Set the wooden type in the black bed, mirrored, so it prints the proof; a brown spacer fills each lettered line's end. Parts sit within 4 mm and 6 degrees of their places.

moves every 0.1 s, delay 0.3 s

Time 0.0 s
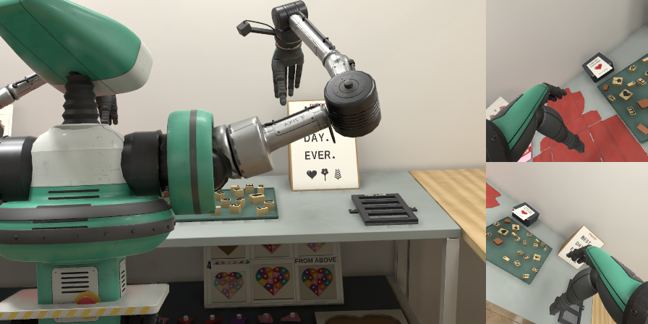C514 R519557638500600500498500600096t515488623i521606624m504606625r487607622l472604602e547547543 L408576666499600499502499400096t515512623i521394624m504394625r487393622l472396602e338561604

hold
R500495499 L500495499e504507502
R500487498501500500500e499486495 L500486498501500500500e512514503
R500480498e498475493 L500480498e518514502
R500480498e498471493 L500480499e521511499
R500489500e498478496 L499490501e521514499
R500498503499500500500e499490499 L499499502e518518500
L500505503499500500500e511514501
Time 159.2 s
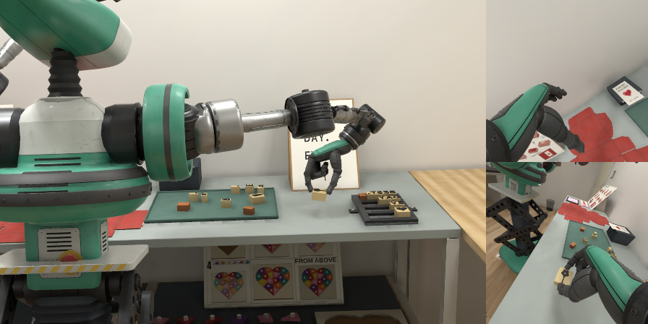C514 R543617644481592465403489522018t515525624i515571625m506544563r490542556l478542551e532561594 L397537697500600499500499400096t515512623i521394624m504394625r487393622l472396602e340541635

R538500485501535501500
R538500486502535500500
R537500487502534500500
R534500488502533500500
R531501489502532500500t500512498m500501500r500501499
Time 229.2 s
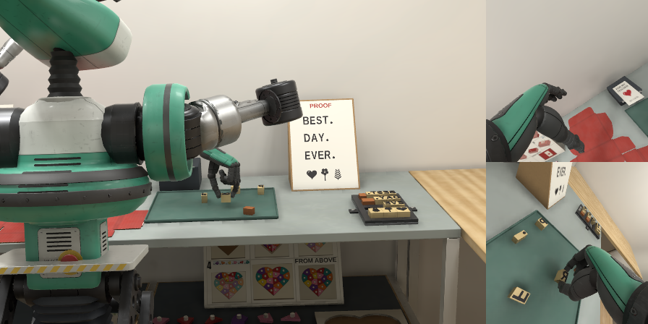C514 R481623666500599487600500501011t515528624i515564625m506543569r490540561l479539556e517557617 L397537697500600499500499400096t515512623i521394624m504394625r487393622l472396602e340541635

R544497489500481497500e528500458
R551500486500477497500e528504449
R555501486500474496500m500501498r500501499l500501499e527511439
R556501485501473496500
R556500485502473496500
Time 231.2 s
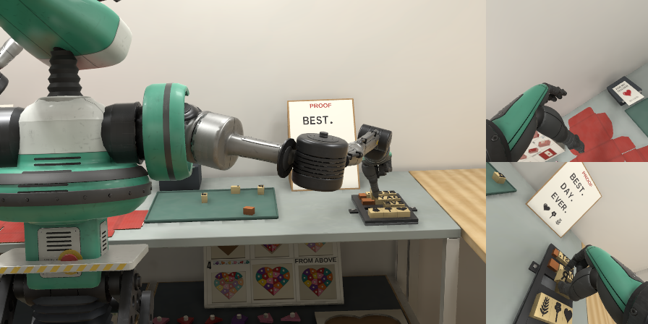C514 R577619646520596522502477597011t515528624i515564625m506544563r490542556l478541551e531573537 L397537697500600499500499400096t515512623i521394624m504394625r487393622l472396602e340541635

hold
R500501500501499499500
R501502500502498498500
R501507500501499498500t500511497m500501500r500501499
R500512499
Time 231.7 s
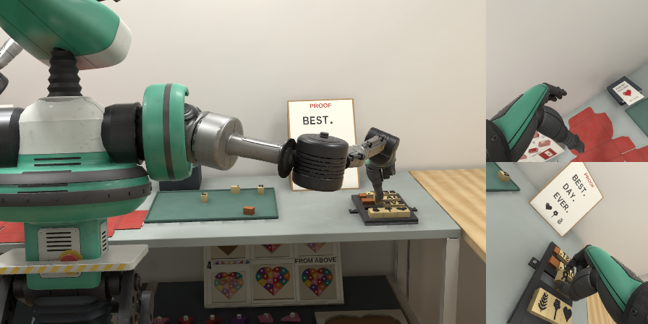C514 R578620646520595523498476597011t515528624i515564625m506544563r490542556l478541551e531573538 L397537696500600499500499400096t515512623i521394624m504394625r487393622l472396602e340541635

R500512499
R500509499
R500505497
R500503495499500500500
R500501497493500500500
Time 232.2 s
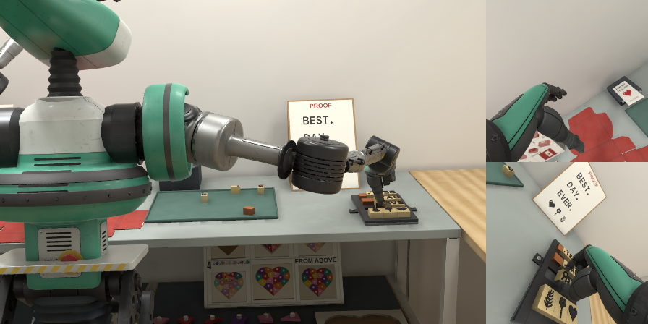C514 R579625646521595525497475597012t515528624i515564625m506545563r490543556l478541551e531574538 L397537697500600499500499400096t515512623i521394624m504394625r487393622l472396602e340541635

R500500501487500500500
R500500504484500500500t500509498i502487496
R500501505484500500500
R502501504489500500500
R503501502
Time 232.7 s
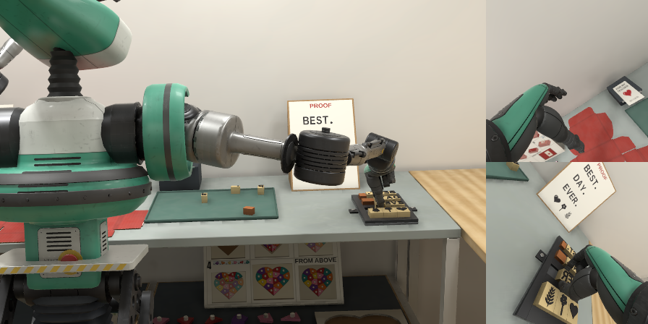C514 R579627646521597514496487599011t515530624i515566625m506545563r490543556l478541551e532571540 L397537697500600499500499400096t515512623i521394624m504394625r487393622l472396602e340541635

R503500501500500501500
R503500500
R502499500500500501500
hold
hold
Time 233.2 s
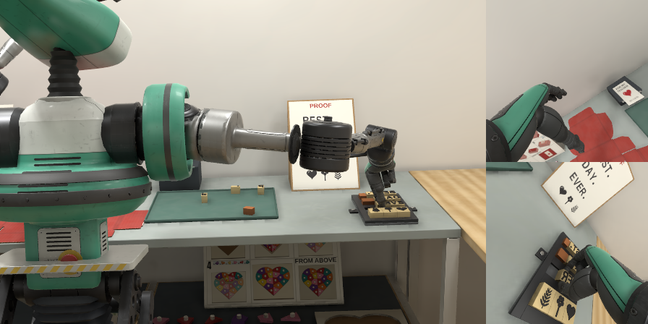C514 R580627647521598502497499600012t515529624i515565625m506545563r490543556l478541551e535567548 L397537697500600499500499400096t515512623i521394624m504394625r487393622l472396602e340541635

hold
R500500500t500505499i501494499
Rt500501500i500500501
Rt500499500i500501500
Rt500498500i500501499
Rt500498500i500502499
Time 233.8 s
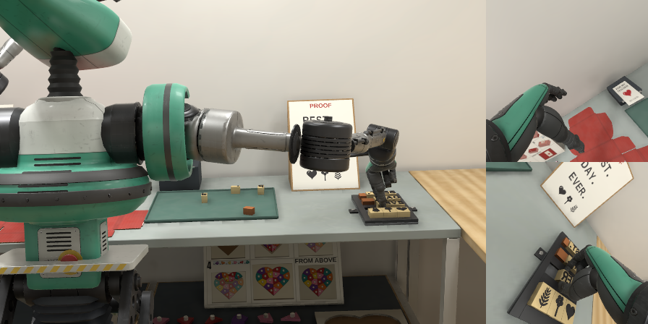C514 R580627647520598501497499600012t515528624i515565625m506545563r490543556l478541551e535567548 L397537696500600499500499400096t515512623i521394624m504394625r487393622l472396602e340541635

Rt500498500
Rt500498500m500500501r500500501l500500501
Rm500499505r500498504
R500499500i500501500m500498507r500499503l501498505
R500498500m500498505r500498506l500499503
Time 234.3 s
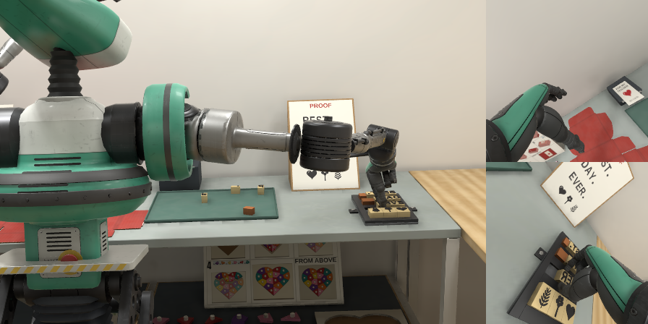C514 R580627647520598501497499600016t514526624i515568625m506545563r490543556l478541551e535567548 L397537697500600499500499400096t515512623i521394624m504394625r487393622l472396602e340541635

Rm500499504l501498504
R500497500m500499503r500500504l501498503
R500495500m500500502r500500502l501499503
R499491500m500500502r500500502
R499488499r500500502
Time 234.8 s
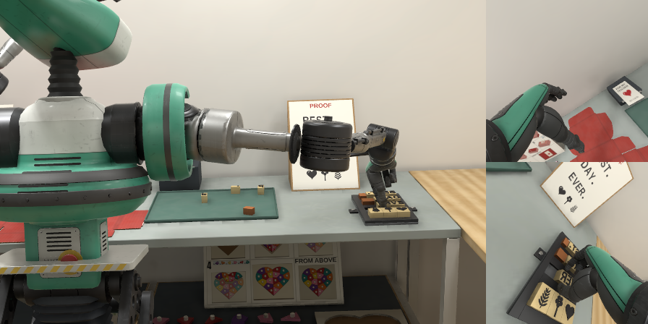C514 R580627647520598501497499600017t514524624i515569625m507543570r490540562l478540556e535567548 L397537697500600499500499400096t515512623i521394624m504394625r487393622l472396602e340541635

R500486499m500501502l500501501
R500489500
R500495500
hold
hold
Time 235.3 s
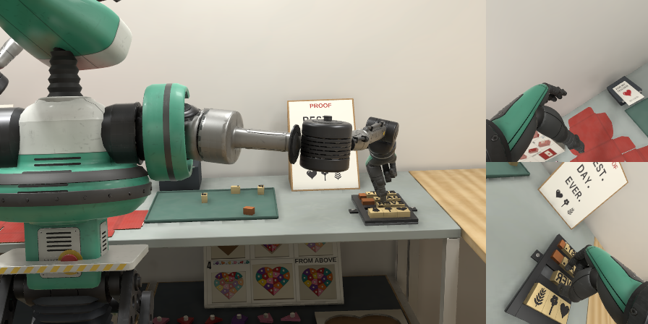C514 R580623647520598501497499600017t514524624i515569625m507542573r490540565l479539559e535567548 L397537697500600499500499400096t515512623i521394624m504394625r487393622l472396602e340541635

hold
R492495504500496500500t501495500i500504500
R484492509500493501500e501503503
R474494515500489502500e502503506
R465498520500485502500t500499500e502501510
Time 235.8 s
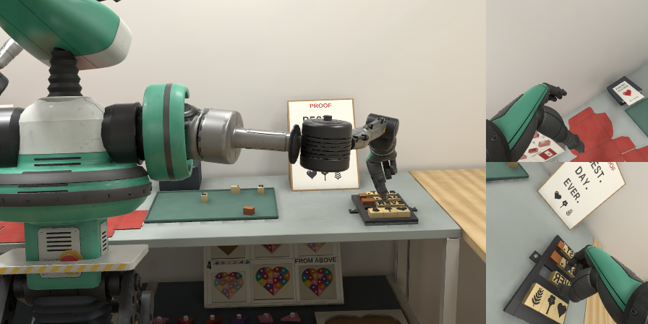C514 R580621647520598501496499600018t514524624i515570625m507543574r490541566l479539559e535567548 L397537697500600499500499400096t515512623i521394624m504394625r487393622l472396602e340541635

R457499525499481502500e504498515
R453499528499479503500e504497520
R450499530499479503500e504497524
R450499530499479503500
R450500529498478503500
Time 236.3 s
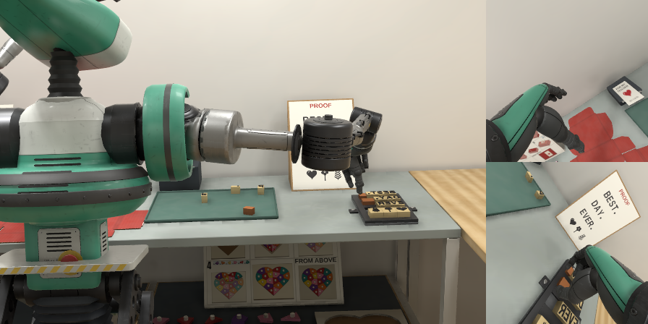C514 R562619657516599505470500595024t515520624i515573625m507543574r490541566l479539559e536567552 L397537696500600499500499400096t515512623i521394624m504394625r487393622l472396602e340541635

R450499529499478503500
R450499529499478503500
R450500529498478503500
R450499530498479502500
R450499530498479502500
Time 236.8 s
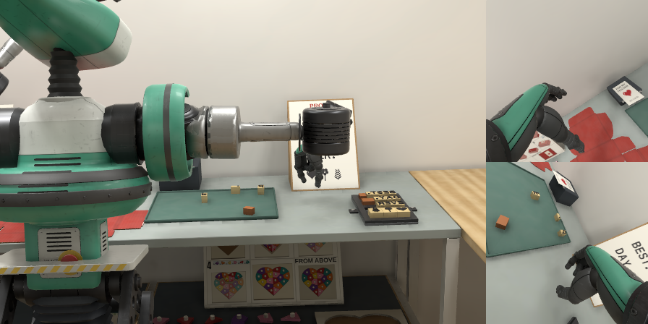C514 R534619672509599508435500576024t515520624i515573625m507543574r490541566l479539559e537564567 L397537697500600499500499400096t515512623i521394624m504394625r487393622l472396602e340541635

R450499529498478501500
R450499529498478501500e482493551
R453499528497480501500e477493551
R458499526498481501500
R464502521498484501500
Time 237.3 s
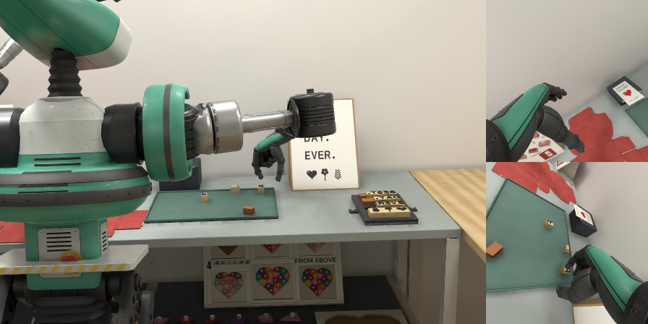C514 R507619686503600505410500544024t515520624i515573625m507543574r490541566l479539559e533560591 L397537697500600499500499400096t515512623i521394624m504394625r487393622l472396602e340541635

R472506516499487500500
R482507510499491500500
R490508506500495500500
R496505502500498500500
hold
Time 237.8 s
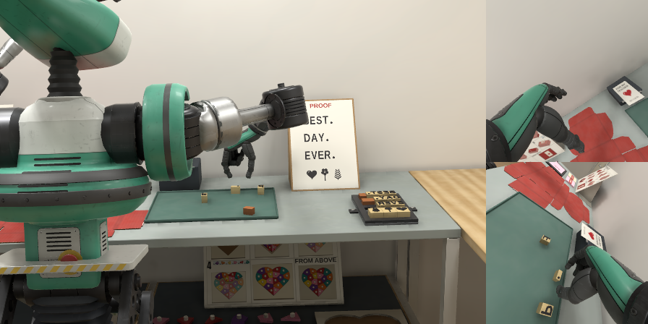C514 R487620697501600501401500515024t515520624i515573625m507543574r490541566l479539559e520559613 L397537697500600499500499400096t515512623i521394624m504394625r487393622l472396602e340541635

hold
R501508498500499500500t500506500i500496500
R501516497501498500500t500511500i500490500
R501515498t500503499i500498500
R501508499t500507499i501494499m500500498r500500498l500500498
